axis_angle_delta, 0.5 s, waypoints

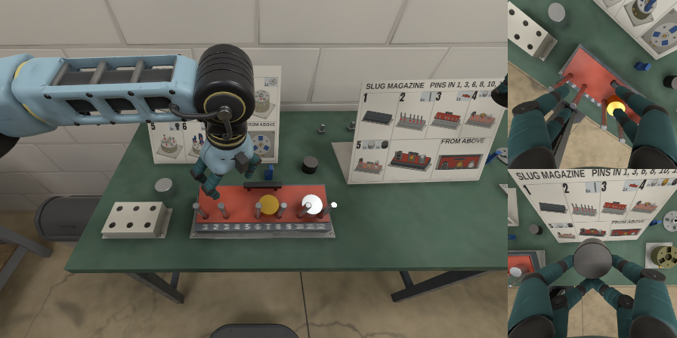R 468 -478 350, 28 0 -96, 0 -100 0, 42, tips 19 -29 130, 19 30 131, -19 5 129, -19 -4 130. L 399 51 209, 17 10 -98, 62 -78 3, 63, tips 19 39 131, 19 -40 131, -19 -40 131, -19 40 131. Base. Head 0 50. Camera 131 -3 554, 64 0 -77, 0 -100 0

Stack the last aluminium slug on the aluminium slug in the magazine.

right position: -0.1 0.0 0.2; rotation: -0.45 -0.89 -0.02 0.3; gripper: 2.8; thumb: -0.1 3.3 -1.3; index: -0.1 -5.1 -3.3; middle: 0.0 -4.0 -3.8; ring: 0.0 4.0 -3.8
left position: 5.1 8.7 -2.1; rotation: -0.11 0.09 0.99 36.8; gripper: 6.2; thumb: 0.0 0.0 0.0; middle: 0.0 0.0 0.0; ring: 0.0 0.0 0.0
base: 0.0 0.0 0.0
